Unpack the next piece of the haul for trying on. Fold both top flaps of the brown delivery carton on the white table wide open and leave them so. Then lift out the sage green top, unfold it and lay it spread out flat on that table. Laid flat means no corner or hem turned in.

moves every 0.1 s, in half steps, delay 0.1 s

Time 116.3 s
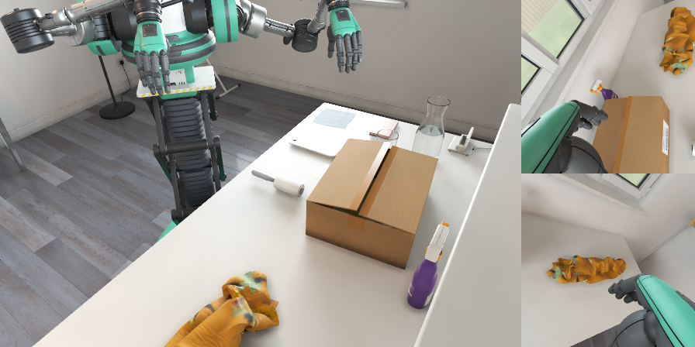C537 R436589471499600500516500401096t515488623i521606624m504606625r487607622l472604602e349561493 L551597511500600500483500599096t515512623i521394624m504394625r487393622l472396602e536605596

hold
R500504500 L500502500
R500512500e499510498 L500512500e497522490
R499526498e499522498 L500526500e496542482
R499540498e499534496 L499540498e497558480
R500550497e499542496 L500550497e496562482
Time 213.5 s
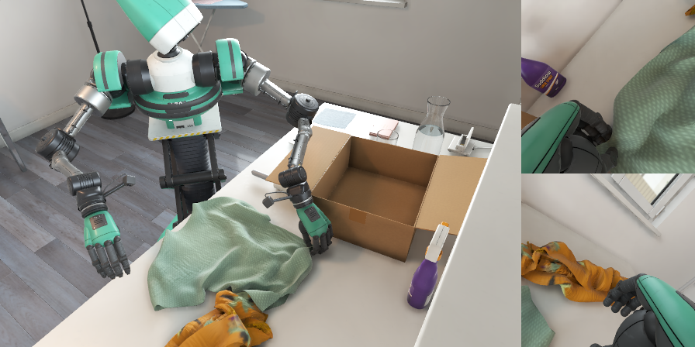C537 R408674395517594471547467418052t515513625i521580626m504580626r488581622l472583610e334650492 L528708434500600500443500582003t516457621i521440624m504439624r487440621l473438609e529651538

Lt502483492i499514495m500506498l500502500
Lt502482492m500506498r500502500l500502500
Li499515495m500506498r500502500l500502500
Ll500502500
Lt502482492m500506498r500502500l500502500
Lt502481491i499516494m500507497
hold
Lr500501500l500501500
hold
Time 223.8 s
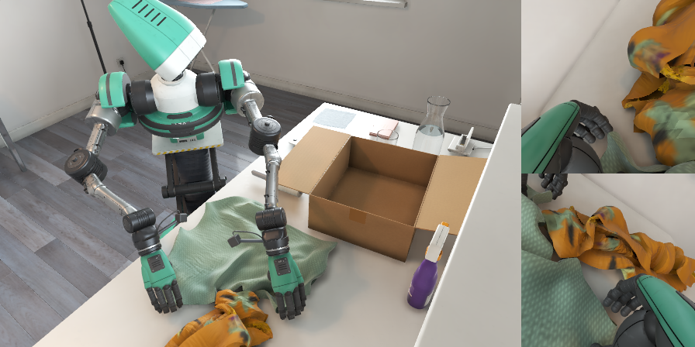C537 R432708395503600495546495412051t515514624i521580626m504580626r488581622l472583609e358661478 L504708387502600493474507596052t514488624i521420625m504420625r487419622l473417610e497651498

R499508498t500502500i500498500r500494500l500494500 Lt501497500r500505500l500505500
R499510498t500501500i500499500r500497500l500497500 L502510499t501491500i500504500m500502500r500506500l500506500
Rt500504500i500495500m500496500r500496500l500496500 Lt501497500i500503500m500503500r500503500l500500499
R500510497t500508499i500496499m500497499r500496500l500496500 Lt501495500i500504500m500504500r500502500l500501499
Rt500501500i500499500r500499500l500500499 L503510498t501493500i500503500m500502500r500504500l500504500
R500510497t500501500i500499500m500499500r500499500l500499500 Lt501500500i500500501r500501500l500502500
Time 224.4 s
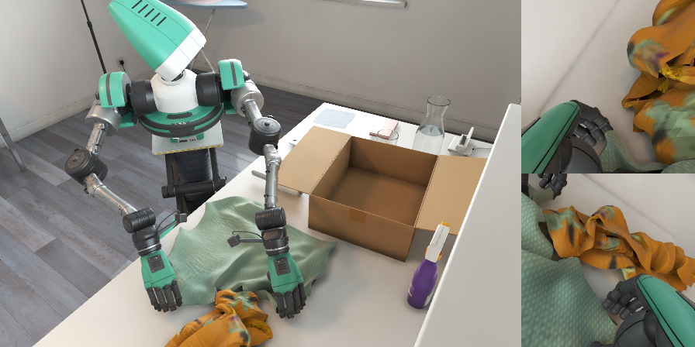C537 R432708396503600495546495412043t515518624i521575625m504575625r488574622l472576609e358661478 L504708388502600493474507596044t514484624i521425625m504424625r487425622l473421609e497651498

Rt501508499i500495499m500497499r500495500l500495500 Lt501498500i500501500m500501500r500501500l500502500
Rt501516497i500490498m500495499 Lt501492499i500505499m500504499r500504500l500505500
Rm500495499r500495500 Lt501490499i500506499
Rt501508499i500495500r500497500l500497500 Lt501492499
Rt500500501i500499501m500498501r500496500l500496500 Lt501497500m500502500r500503500l500503500
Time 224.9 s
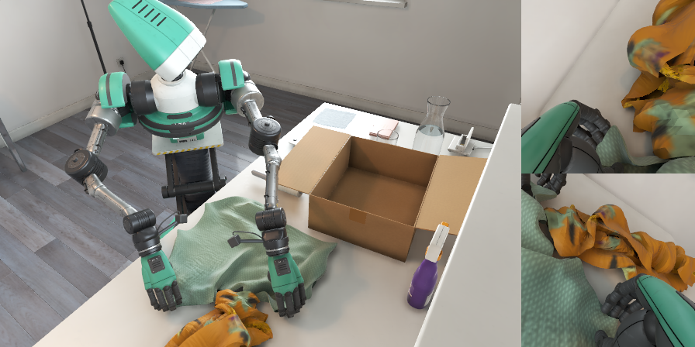C537 R432709395503600495546495412023t516531622i521567624m504570624r488569622l472571609e358661478 L504708387502600493474507596032t515476623i521430625m504428624r487430622l473428609e497651498

Rt500496502r500496500 Lt500500501r500503500l500503500
Rl500497500 Lt500498500i500502500m500502500
Rt500495501i500502500r500501500l500501500 Lm500502500r500502500l500502500
Rt499493502i500504501m500502500r500505500l500505500 Lt500499500r500502500l500502500
Rt499492502i500504501m500503500r500507500l500507500 Lt500501501
Rt499495502i500501501m501500500r500503500l500503500 Lt501498500i500501500m500502500l500502500
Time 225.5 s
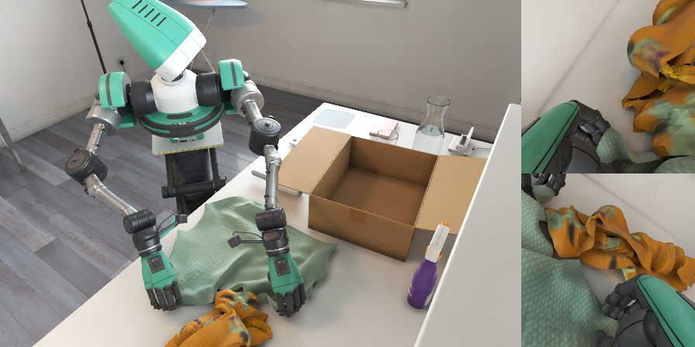C537 R432709395503600495546494412025t516530623i521569625m504569625r488567622l472569609e358661478 L504708387502600493474507596027t515474623i521432625m504431624r487434622l473432609e497651498

R498508501501500502500t500496501i500499500m500498500l501499500 Lt501493499i500504499m500503500r500501500
Rt500500501i500495500m500496500r500495500l501495500 Lt502485496i500508498m500505499r500502500
Rt500503500i500495499m500499500r500494500l500494500 Lt502477493i499512497m500507498l500501500
Rt501513497i500491498m500497499r500494500l500495500 Li499510498r500503500l500502500
Rt502520494i500489497m500495498r500496500l500496500 Lt501491498m500504500r500504500l500504500
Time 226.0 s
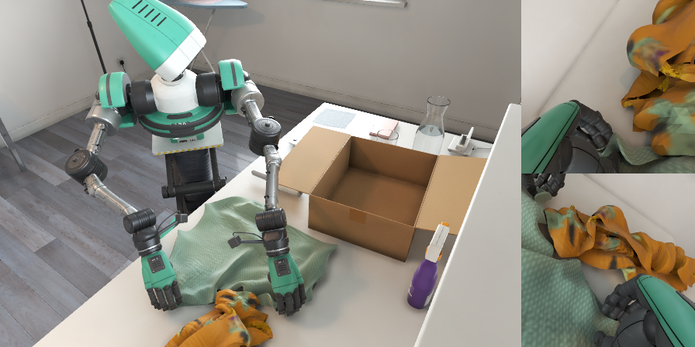C537 R432708395502600495546495412023t515529624i521566626m504568625r488567622l473569609e358661478 L504709387502600493474507596008t517461620i521439623m504436624r487436622l473434609e497652498

Rt501515496i500493498r500497500 Lt500499501i500504500r500504500l500504500
R499504498t500505499m500497500r500497500l500497500 Lt499503502i500502500r500504500l500504500
Rt499496502i500501501r500497500l500497500 Lt499504502m500502500r500504500l500504500
Ri500500501l500497500 Lt499504501i500501500
Rt500496502r500498500 Lt499505502i501500501m500500501r500500499l499499500
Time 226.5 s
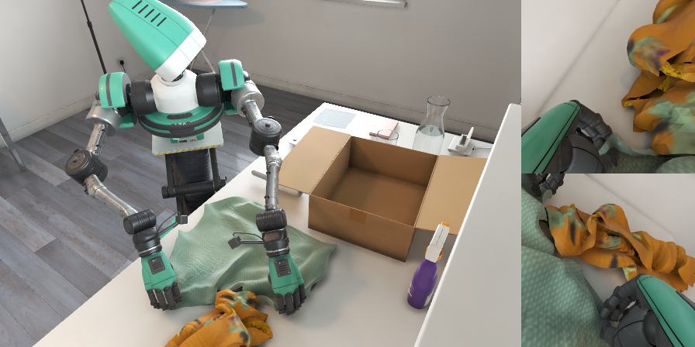C537 R432709395502600495546495412002t516544620i521558623m504564624r488561622l472563609e358661478 L504709387502600493474507596004t516459621i520441624m504440624r487441622l473440609e497652498

Rt500501500i500498500m500498500r500498500l500498500 Lt499507503i501499501r500497499l500496500
Rt501508497i499494498m500496499 Lt499502501r501500500l499500500
Rm500496499r500498500l500498500 Lt500495499i500503499m500502500r500502500l500502500
Rt500506498 Lt501491497i499505498m500503499l500504500
Rt501510496i500493498m500496499 Lt501488496i499507498m501504499r500502500
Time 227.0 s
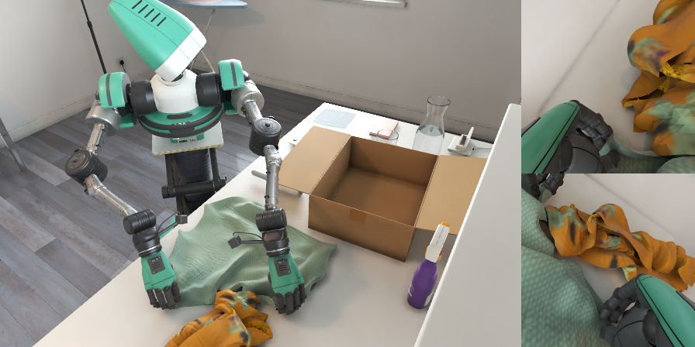C537 R432709395502600495546495412000t516544621i520557624m504561624r488558622l472560609e358661478 L504709387502600493474507596005t516460622i521441625m504440625r488442622l472440609e497651498

Rt502516492i500489496m500494498r500499500l500499500 Lt502483493i499510496m501506497r500502500
Rt502517492 Lt502481491i500512495m501507497
Ri500489496m501494498r500499500l500499500 Lt502481491i500513495m500507497
Rr500499500l500499500 Lt502481491l500501500
Rt502514494i499489496m500495499r500498500l500498500 Lt502481491r500501500
Ri498488495 Lt502480491i499514495m500507497r500502500
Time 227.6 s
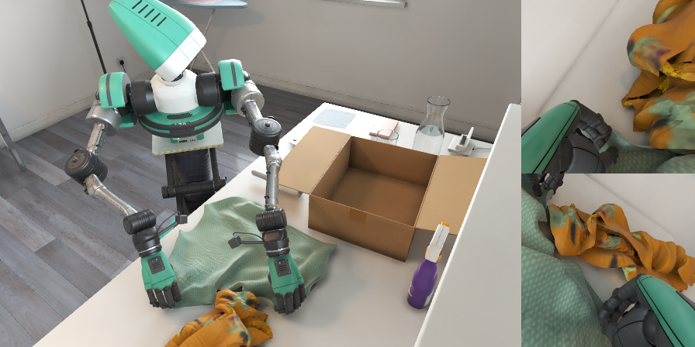C537 R432709395502600495546495412000t516549619i522556624m504558624r488556622l472558609e358661478 L504709387502600493474507596000t516456621i521441625m504441625r487444622l473443609e497652498

Rt502514493m500494498r500498500l500498500 Ll500501500
Rt503515493i499486495r500498500l500498500 Lm500508497
Lt502480490i499515494l500501500
Rt503515492 Lm501508497r501502500l500501500
Rt503516492i499486494m500494498r500499500l500499500
R500496500 L500496500t502479490
R498480501500500500500 L503476500497502500500
R497460500499500498500t504517491i500485494m501494498r500499499 L504454502492502499500i499516494e549480517
R496444501496500498500 L505434503488502497500m500508497
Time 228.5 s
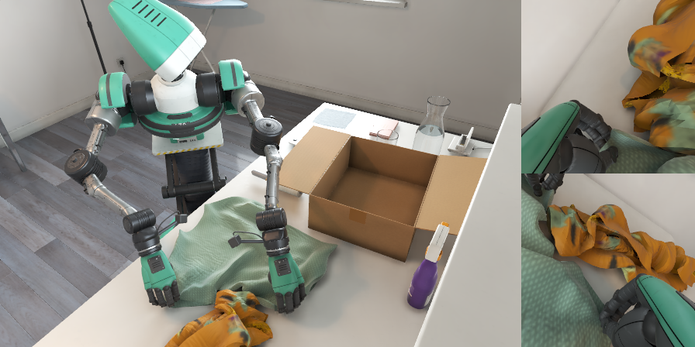C537 R432708395502600495546495412000t514549620i519555625m504556624r487553622l472554609e358660478 L504707387502600493475508596000t516456622i521441625m504442625r488446622l473445609e499651499

R495438504r500499500 L504428505488502497500l500501500
R493438501497500500500m500494498l500499500 L506430501488504497500r500502499
R487452490496502498500 L508446494488506497500
R480484475495506497500 L510484480485508497500
R473516463493508495500t504518491r500499500 L508520468482508496500
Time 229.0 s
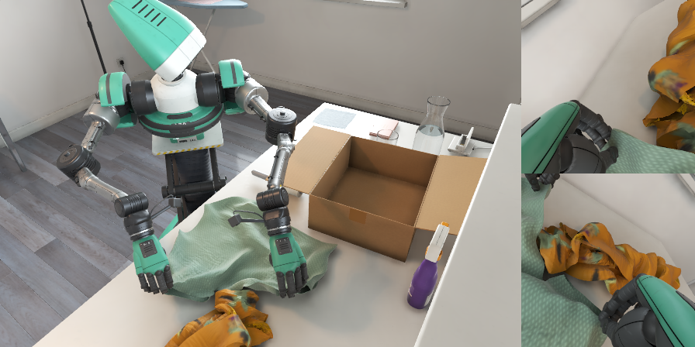C537 R430694395504600492546491412000t515548621i520555625m504555624r488552622l472554609e354655477 L506691387504598481478519596000t516456622i521441625m504443625r488446622l473445609e510646504

R474536460493510495500 L506546465485506497500
R476542466493508498500i500485494 L507552469488504497500
R483542475494508499500l501499500 L506548478490504497500
R488538481494506499500t504519490m500494497 L505544486492502499500i499517494
R493532485495504497500i499485493 L503536490494500499500
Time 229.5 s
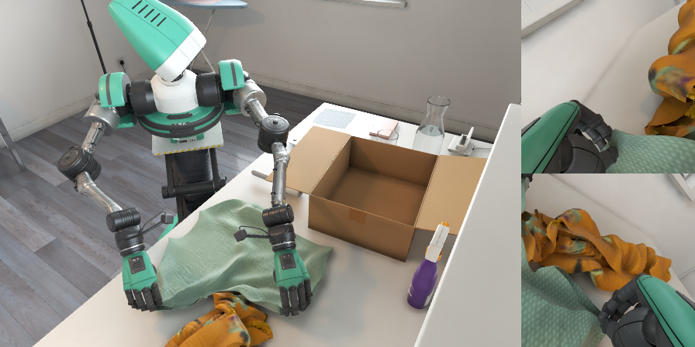C537 R424701386505599487539486409000t515548621i521554625m504555624r487551622l472553609e355658477 L508700379506595470484531594000t516456622i521441625m504443625r488447622l473446609e502651501

R494526489496504498500 L501530492494500499500t502478489m500508496
R496514495 Ll500501500
L500506500m501508496r500502500
Ri497487494
hold
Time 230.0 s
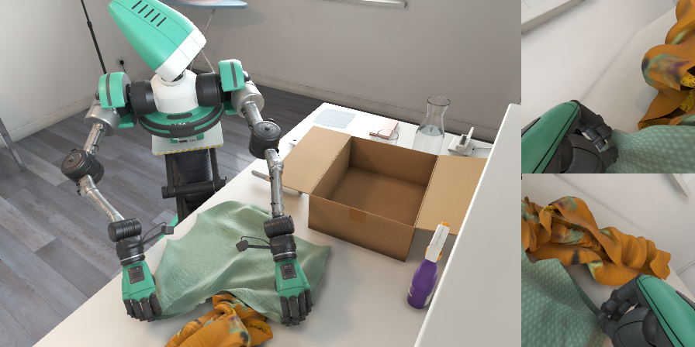C537 R423707383506599484536483408000t514548621i523553625m504555624r487551622l473552609e356660478 L508706377506594466484535592000t516457622i521441626m504443625r488447622l473446609e497654499

Rm501494498
Li499517493
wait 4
Rt504518491 Lt502478490r500501500
Rt503508496i499495497m500500499r500505500l499505500 Lt501488495i500509496m500503498r500496500l499495500
Rt502489502i499508501m500509501r500514501l499513500 Lt499506501i500498499m499494500r500490500l499489500
Rt501478503i500512500m500512501r500517500l499516500 Lt498518502i500491500m499489500r500485500l499488500
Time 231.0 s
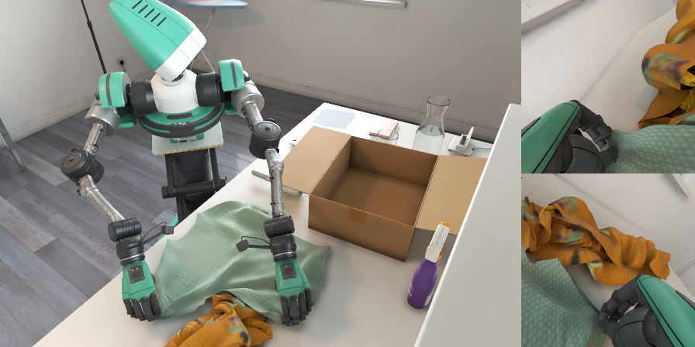C537 R423707383506599484536483408000t514548621i522553625m504555624r487552622l473553609e356660478 L508706377506594466484535592000t517457622i521441626m505443625r487446622l473446609e497654499

Rt501475504m500513501l500510500 Lt498520502i500490500m500489500r500490499l500488500
Rt500485502i500510500m500507500r500507499l501508500 Lm500493500r500493499l501492500
Lt500505500i500497500m500498500
Rr500501500 Ll500498500
Lt500500501
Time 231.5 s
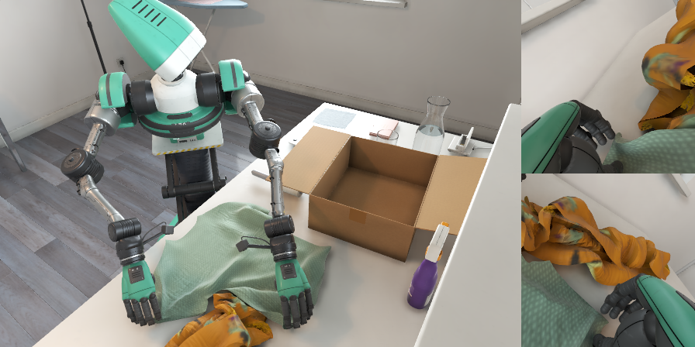C537 R423707383506599484536483408028t515525624i521568625m504569625r487569621l473571610e356660478 L508706377506594466484535592029t515475624i521431625m504431625r487432621l473430609e497654499

hold
R500496500t500497500i500503500m500503500r500503500l500503500 L500494500t500503501i500498500m500497500r500497500l500497500
R499480498 L500476503t500504500
R494460499t500497500i500503500m500503500r500503500l500503500 L501454507i500498500
R484440505t500494500i500505500m500505500r500505500l500505500e476488498 L496430518503500500500t500506500i500494500m500495500r500494500l500494500
R471434518t500496500i500503500m500503500r500503500l500503500e457488503 L490416533507502502500t500502500i500497500m500498500r500497500l500497500e569458527
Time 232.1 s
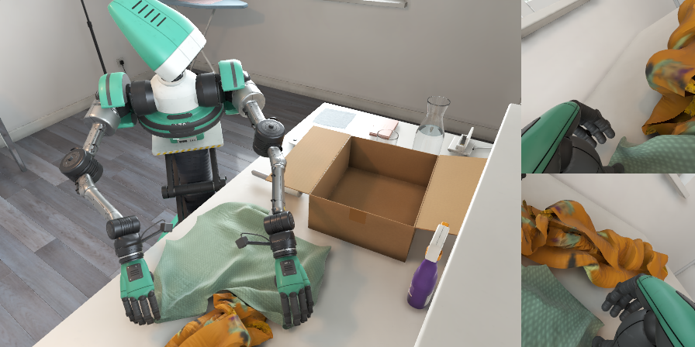C537 R423703383506598484536483408035t515522624i521572625m504572625r487572622l473574610e355659478 L508702377506594466484534593035t515478625i521429625m504428625r487428621l473426609e501653500

R451442538t500495500i500505500m500505500r500505500l500505500 L482418555512506503500t500505500i500494500m500495500r500494500l500495500
R438454554i500502500r500503500l500503500 L476430573518508504500t500502500i500498500m500498500r500498500l500499500
R431468564t500497500i500503500m500503500r500503500l500503500 L471440583522508503500t500504500i500496500m500496500r500496500l500496500
R431470564t500497500i500502500m500502500r500502500l500502500 L468444586522510503500t501502500i500499500m500498500r500499500l500498500
R436472561i500503500m500502500r500502500 L466454590520512502500t501503500i500497500m500497500r500497500l500497500
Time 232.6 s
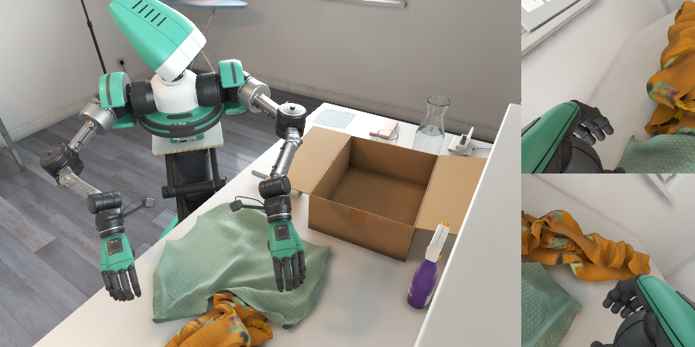C537 R410690393506598483536482408047t515516624i521577625m504578625r487578622l473580610e337657482 L504683392504597477487524596046t514483625i521423625m504423625r487422621l473421609e519644510

R445474553500498500500t500498500r500502500l500502500 L463462592518514504500e546476545
R460482539 L458472596515514503500t500502500
R471488525 L457480597514516502500
R487494513 L455488599511516501500
L456490596510516500500
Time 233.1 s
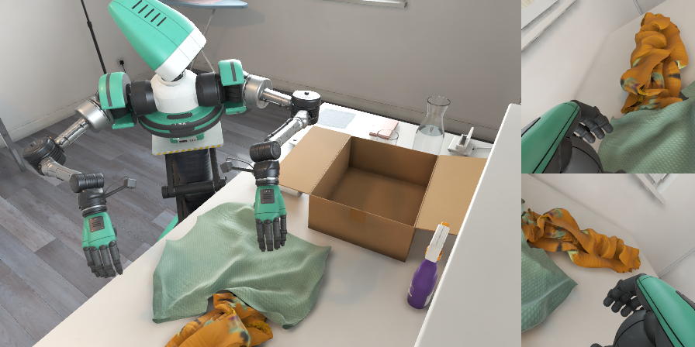C537 R398684405507598483537482409051t515514624i521580625m504580625r487581622l472583610e321655490 L494674417501599490498510599051t515487625i521420625m504420625r487419621l473418609e531639522

L454488597511516501500e527490545
L456488596511516501500e525488544
L457488592510516500500e521490540
L462490581508514501500e517494535
L470494562508510501500
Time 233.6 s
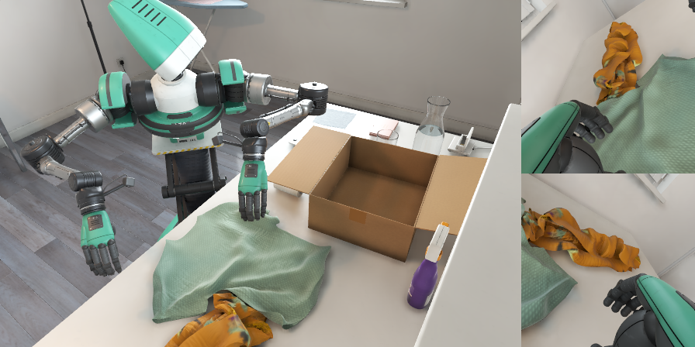C537 R398683405506598483537482409051t515514624i521580625m504580625r487581622l472583610e321654490 L483672441501600497512503599052t515487625i521420625m504420625r487419621l473418609e538637534

L481496540506508501500
L490498520
hold
L498498501501500502500
hold
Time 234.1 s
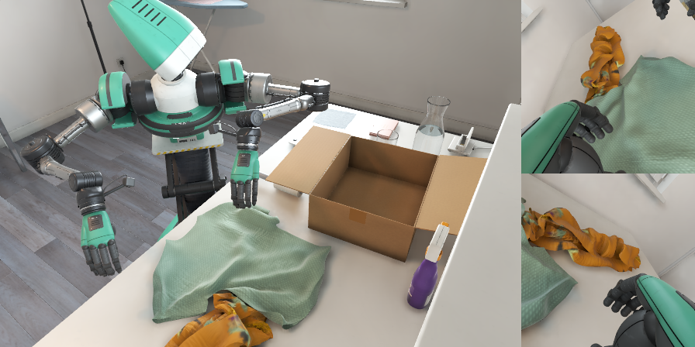C537 R398684405506598483537482409051t515514624i521580625m504580625r487581622l472583610e321654490 L479671451501600500517500598052t515487625i521420625m504420625r487419621l473418609e540637538

R498498501 L500498500
R498488501 L500488500
R498472501e504478505 L498474501e494498499
R500456500e505458509 L498458501e491490502
R500442503e506444511 L500446503497500500500e488478504
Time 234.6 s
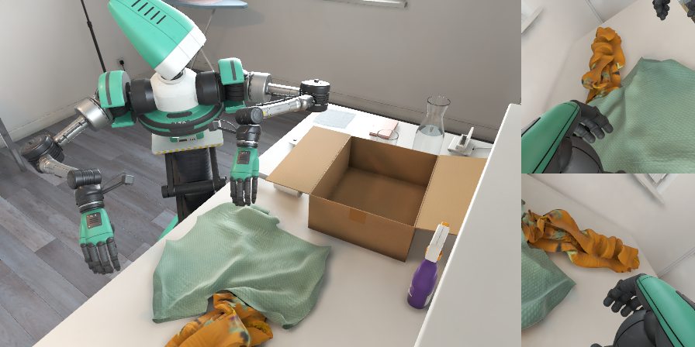C537 R397680405506598483537482409051t515514624i521580625m504580625r487581622l472583610e321653490 L479667451500600500517500598052t515487625i521420625m504420625r487419621l473418609e540637537

R499444506500500500500e506446511 L499444506e488476501
R501448502e506446511 L500450503e490472503
R502458499e507448509 L500458500e490468503
R500462500e506452511 L500462497e490468503
R500458500e506450511 L500458500e490466503
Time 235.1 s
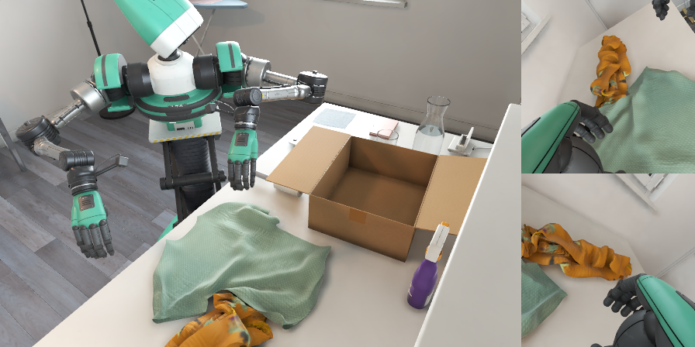C537 R397666406507598483537482409051t515514624i521580625m504580625r487581622l472583610e323639493 L479654452500600500517500598052t515487625i521420625m504420625r487419621l473418609e537630538

R500458500e505450509 L498458501e490466503
R500460500e506452508 L500458500e490468503
R500460500e506454508 L500460500e488470501
R500460500e506454508 L500462500e490470503
R500464500e506454508 L500464500e490470503
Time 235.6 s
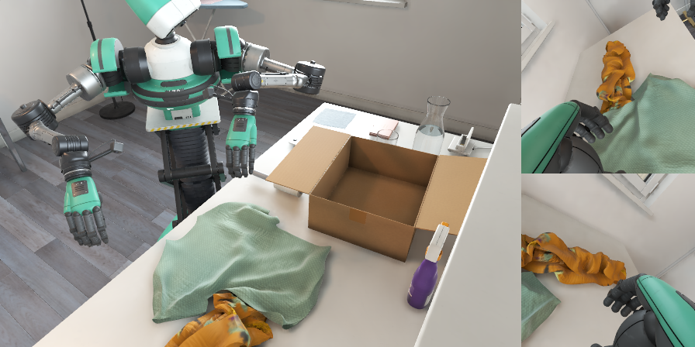C537 R397655405507598483537482409051t515514624i521580625m504580625r487581622l472583610e325626495 L479643451500600499517501598052t515487625i521420625m504420625r487419621l473418609e534621539

R500462500e506452508 L500460500e487472500
R500460500e506450508 L500458500502500499500e487474500
R500466500e506454508 L500466500e486476501
R500480500e505462506 L499480498e487486503
L502494499501500502500e491500502
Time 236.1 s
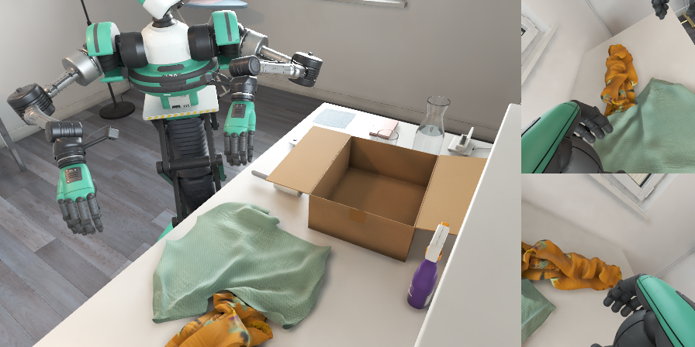C537 R397646405507598483537482409051t515514624i521580625m504580625r487581622l472583610e326614497 L479633451500600500517500598052t515487625i521420625m504420625r487419621l473418609e531614539

R500502500 Le494510499
L502502499500500500500
R500496497500500500500
L498496501
L498498504t500499500
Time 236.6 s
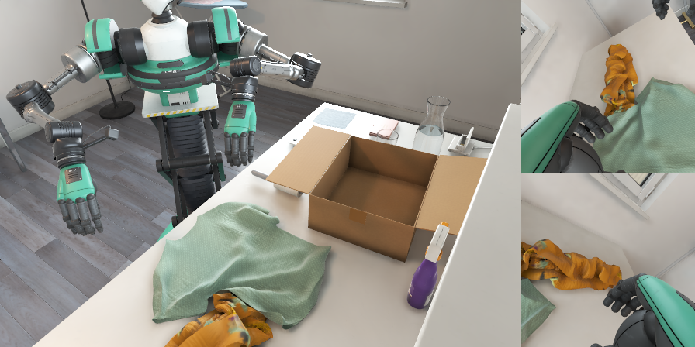C537 R397647405506598483537482409051t515514624i521580625m504580625r487581622l472583610e327611497 L479634451500600501518499598052t515487625i521420625m504420625r487419621l473418609e530615540

L498510517498504494500
L496526531496510488500r500502500l500501500
L494546551492518483500t500495500i500503500m500501500
L492558565491522479500t500498500i500502500m500502500
L491566573490524477500t500496500i500502500r500502500l500502500
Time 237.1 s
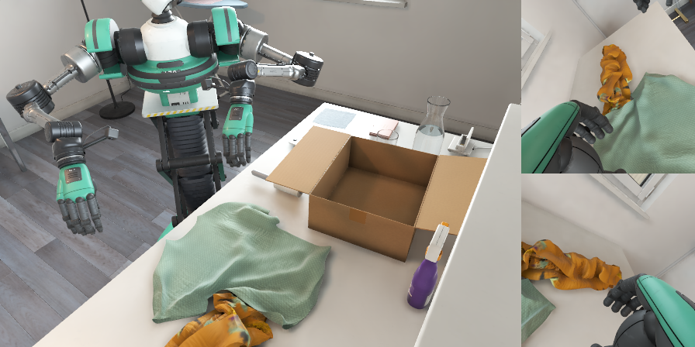C537 R397646405507598483537482409051t515514624i521580625m504580625r487581622l472583610e327611497 L478641458509600496526501597048t515484625i521421625m504420625r487421621l473419609e532616545

L491570576490524475500t500491499i500505500m500503500r500503500l500503500
L489572577490526475500t500499500i500501500m501500500
L489572577490526475500t500496499i500504500m500502500r500502500l500503500
L494576573490526475500t500503500i500501500m500503500
L500584568490522477500t500501500m500503500r500502500
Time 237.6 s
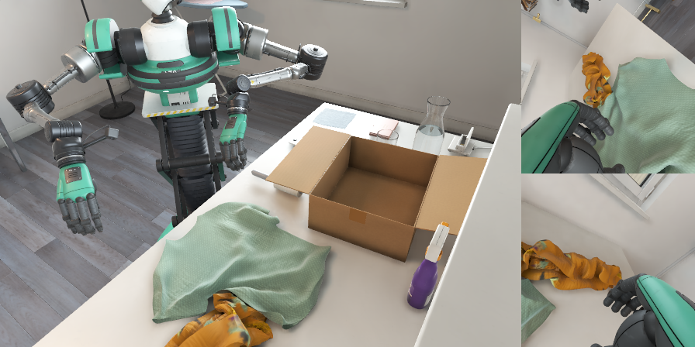C537 R397646405507598483537482409051t515514624i521580625m504580625r487581622l472583610e327611497 L477659477529594482547502588039t515479624i521425625m504423625r487424621l473422609e539617561

L511592550494518482500r500501500
L521598530496512488500
L532602508498506494500
L536602494e496514508
L537592489
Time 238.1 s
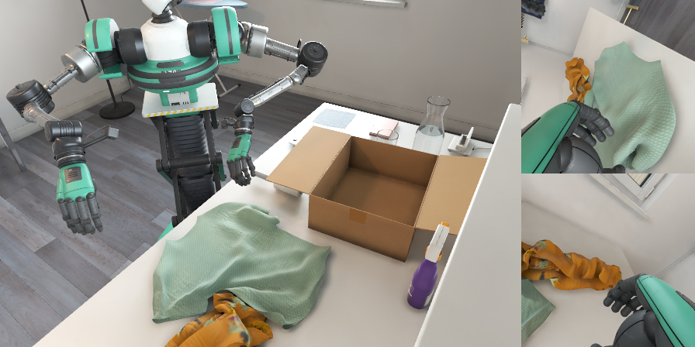C537 R397646405507598483537482409051t515514624i521580625m504580625r487581622l472583610e327611497 L482683485537589474557500582039t515480624i521426625m504426625r487425621l473423609e540618572

L534580488
L525564490
L520548490
L517538489
L517538489
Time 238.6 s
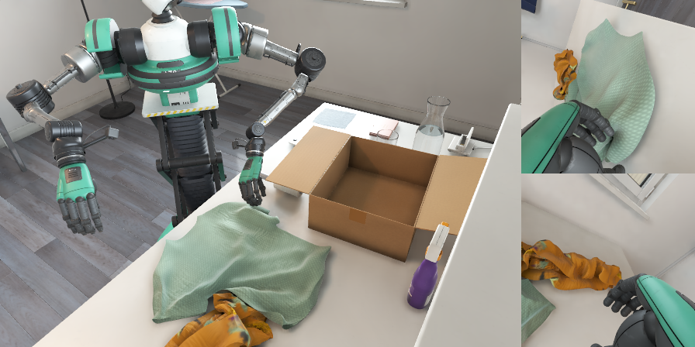C537 R397646405506598483537482409051t515514624i521580625m504580625r487581622l472583610e327611497 L489701482537589474557500582039t515480624i521426625m504426625r487425621l473423609e538623572

L515534490
L511528491
L508516497
L502506499
hold
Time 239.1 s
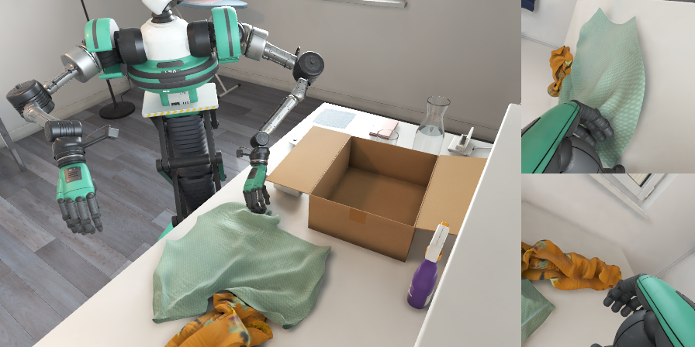C537 R397646405507598483537482409051t515514624i521580625m504580625r487581622l472583610e327611497 L492708480537589474557501582039t515480624i521427625m504426625r487425621l473423609e537626571

L503504500502500499500
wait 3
Li500499500r500504500l500503500
Lt500494499i500502500m500502500r500506500l500506500
Lt500499500i500499500m499500500r500502500l500502500
L503502500t500493499i500503500m500502500r500503500l500503500
Lt500501500i501500500m500501500r500498500l500498500
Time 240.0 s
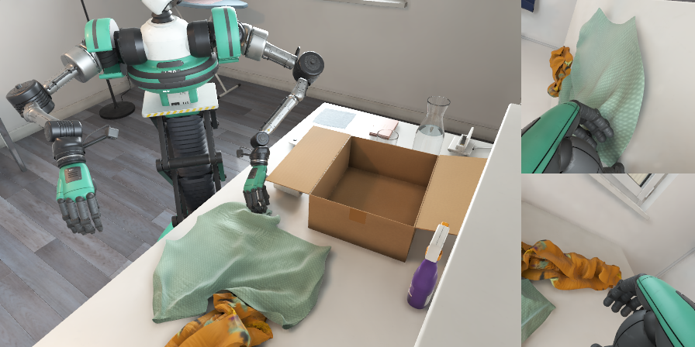C537 R397646405507598483537482409051t515514624i521580625m504580625r487581622l472583610e327611497 L492708480537589473557501582035t515477624i520427625m504427625r487430621l473427609e537626571

Lt500498500i500501500r500502500l500502500
Lt500493499i500504500m500502500r500502500l500503500
Lt500499500i500502500m500503500r500501500l500501500
Lt500497500m500502500r500502500l500502500
Lt500504501i501500500r500499500l500499500
Lt500499500i501501500r500503500l500503500
Lt501491498i500505499m500503499
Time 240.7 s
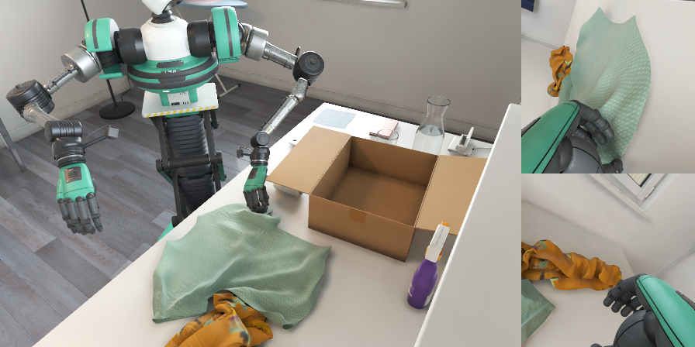C537 R397646405507598483537482409051t515514624i521580625m504580625r487581622l472583610e327611497 L492708480537589474557500582028t515473624i520429625m504430625r487432621l473429609e537626571

Lt500499500i500502500m500503500r500501500l500501500
Li500503501
Lt499502501i500499501m500499501r500501500l500502500
Lt501490498i500503499m500502499r500503500
Lt500500501i501503500m500503500r500501500l500501500
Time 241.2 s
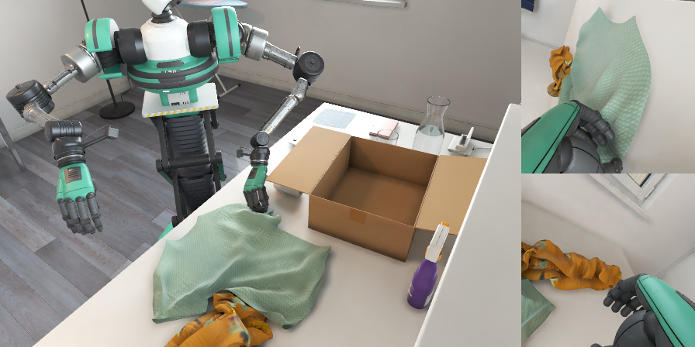C537 R397646405507598483537482409051t515514624i521580625m504580625r487581622l472583610e327611497 L492707480537589474557500582024t515472624i520432625m504432625r487433621l473431609e537626571

Lt500499500i501502500m500501500r500503500l500503500
Lt499504501i501498501r500501500l499500500
Li500499500m500499500l499501500
Lt500494499i500502500m500502500r500502500l500502500
Lt500501500i500499500m500501500r500501500
Lt500500501i500503500m500504500r500501500
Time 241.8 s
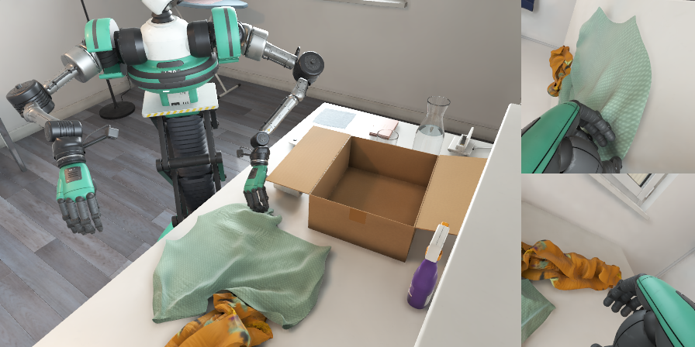C537 R397646405507598483537482409051t515514624i521580625m504580625r487581622l472583610e327611497 L492708480537589474557500582020t515469624i521434625m504434625r487437621l472434610e537626571

Li500503500
hold
Lt500496499i501500500r500502500l500501500
Lt501488496i500504499m500503499r500504500l500503500
Lt500498499i500502500m500503500r500502500l500502500
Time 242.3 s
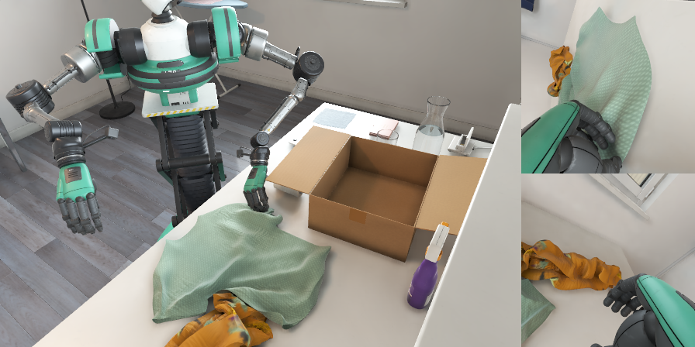C537 R397646405507598483537482409051t515514624i521580625m504580625r487581622l472583610e327611497 L492708480537589474557500582016t515468625i521436625m504438625r487438621l473436610e537626571

Lt500501501i500503501
hold
Lt500501500i501500500r500502500l500502500
Lt500501500i501502500r500501500l500501500
Lt500499500m500501500r500501500l500502500
Lt500499500i500501500m500501500r500503500l500503500
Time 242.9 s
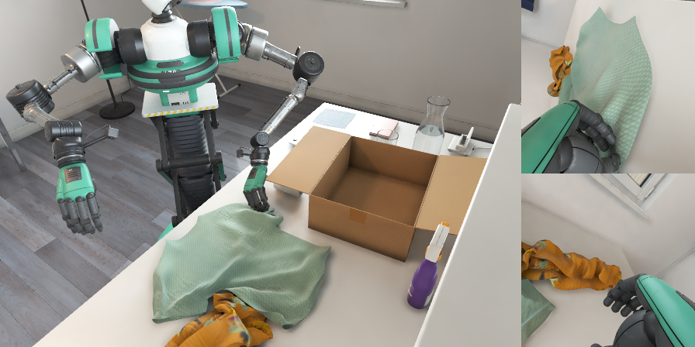C537 R397646405507598483537482409051t515514624i521580625m504580625r487581622l472583610e327611497 L492707480537589474557500582010t515465624i521440625m504441625r487441621l473440610e537626571

Lt501491497i500504498m500502499r500504500l500504500
Lt500499500i500501500m500499500r500501500l500501500
Lt500495498i500503499m500501499r500503500l500502500
Lt501490496i500506498m500503499r500502500
Lt502481492i499510496m500506498
